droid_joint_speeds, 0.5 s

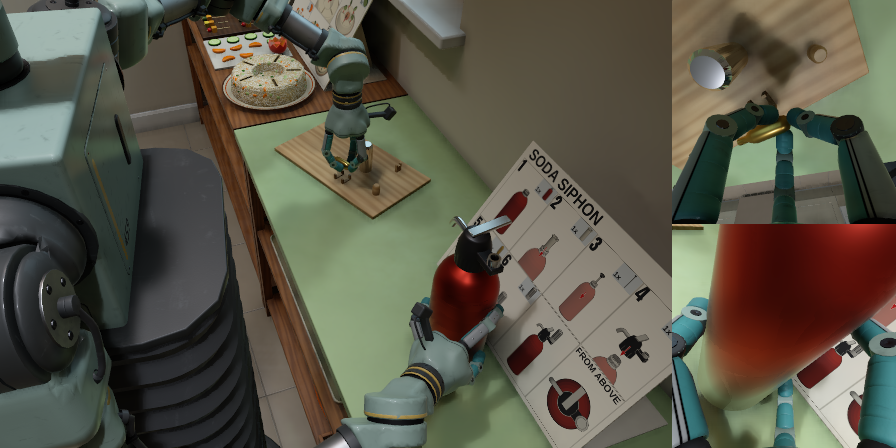R joints 8 7 -21 92 -131 35 -148, 548 3 100, 70 67 -24, 69 -72 0, 110, tips 0 -77 146, 48 30 148, -47 29 148. L joints 77 65 -112 81 -104 64 -62, 448 486 71, 1 -6 -100, 50 -86 5, 14, tips 0 12 145, 13 -7 146, -16 -8 146. Torso joints 440. Base. Camera 243 -505 850, 13 71 -69, 98 -18 0

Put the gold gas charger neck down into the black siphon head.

[0.00, 0.00, -0.01, -0.02, 0.03, -0.02, -0.02, 0.33, 0.000, 0.000, 0.000, 0.000, 0.000, 0.000, 0.000, 0.000, 0.000, 0.12, -0.06, 0.21, -0.03, 0.62, 0.47, -0.74, 1.00, 0.000, 0.000, 0.000, -0.002, -0.003, 0.000, 0.002, -0.001, -0.002, 0.005, 0.000, 0.000, 0.000]
